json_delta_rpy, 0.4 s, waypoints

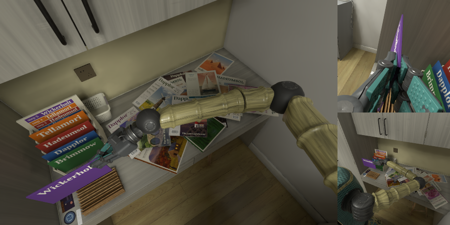R 656 229 311, -5 93 -36, 100 5 0, 4. Base. Camera 340 66 909, 52 -20 -83, -46 -89 -7

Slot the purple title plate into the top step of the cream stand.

{"arm": {"position": {"x": 69.1, "y": 6.7, "z": 53.6}, "rotation": {"roll": 0.3, "pitch": 0.0, "yaw": 0.0}, "grip": 0.00}}
